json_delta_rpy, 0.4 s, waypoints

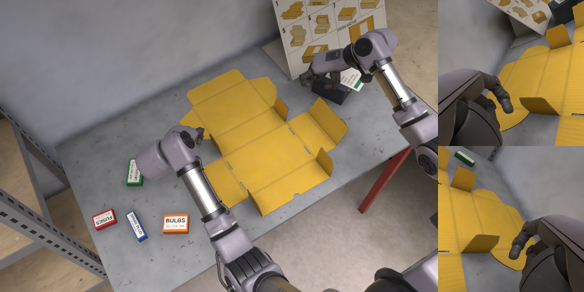R 612 -215 115, 9 10 -99, 66 74 14, 25, tips 16 19 108, 23 74 109, 5 44 74, -11 40 66, -27 38 60. L 610 206 116, 9 -10 -99, -67 73 -14, 25, tips 15 -19 108, 23 -74 110, 5 -44 74, -11 -40 66, -27 -38 60. Base. Camera 91 331 1028, 47 -18 -86, -49 -87 -8

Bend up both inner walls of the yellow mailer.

{"right": {"position": {"x": 5.1, "y": -10.2, "z": -35.3}, "rotation": {"roll": 0.1, "pitch": -0.2, "yaw": -0.5}, "grip": 0.27, "thumb": {"thumb_x": -0.1, "thumb_y": -0.1, "thumb_z": 0.0}, "index": {"index_x": 0.1, "index_y": 0.0, "index_z": 0.0}, "middle": {"middle_x": 0.0, "middle_y": 0.0, "middle_z": -0.1}, "ring": {"ring_x": 0.1, "ring_y": 0.0, "ring_z": -0.1}, "little": {"little_x": 0.3, "little_y": 0.1, "little_z": -0.1}}, "left": {"position": {"x": 7.4, "y": 23.3, "z": -35.7}, "rotation": {"roll": 0.1, "pitch": -0.2, "yaw": -0.5}, "grip": 0.25, "thumb": {"thumb_x": -0.1, "thumb_y": 0.0, "thumb_z": -0.1}, "index": {"index_x": -0.4, "index_y": -0.1, "index_z": 0.0}, "middle": {"middle_x": 0.0, "middle_y": 0.0, "middle_z": 0.1}, "ring": {"ring_x": 0.0, "ring_y": 0.0, "ring_z": 0.2}, "little": {"little_x": 0.0, "little_y": 0.0, "little_z": 0.3}}, "base": {"forward": 1.4, "left": 0.7, "turn_left": 0.1}}
